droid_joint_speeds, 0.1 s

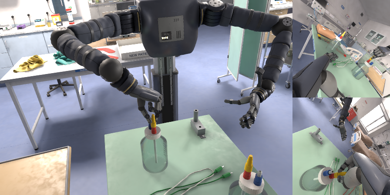R joints 90 50 -100 90 123 -51 -73, 559 -168 225, 20 7 -98, -7 100 5, 0, tips 10 34 123, 17 54 125, 7 45 63, -10 43 56, -22 42 51. L joints 64 65 -114 100 48 32 93, 461 170 142, -7 -96 -26, -100 7 -1, 96, tips 15 30 112, 21 -124 112, 4 -124 114, -13 -125 110, -29 -120 89. Torso joints 769. Base. Camera 1173 -233 652, -87 7 -48, 12 99 -8

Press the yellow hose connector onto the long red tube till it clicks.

[0.00, 0.01, 0.01, 0.00, 0.00, 0.00, 0.00, 1.00, 0.000, 0.000, 0.000, 0.000, 0.000, 0.000, 0.000, 0.000, 0.000, 0.000, 0.000, 0.000, 0.000, 0.000, 0.000, -0.01, 0.00, 0.01, 0.00, 0.01, -0.01, -0.02, 0.00, 0.000, 0.000, 0.000, 0.000, 0.000, 0.000, 0.000, 0.000, 0.000, 0.000, 0.000, 0.000, 0.000, 0.000, 0.000, 0.003, 0.000, 0.000, 0.00]
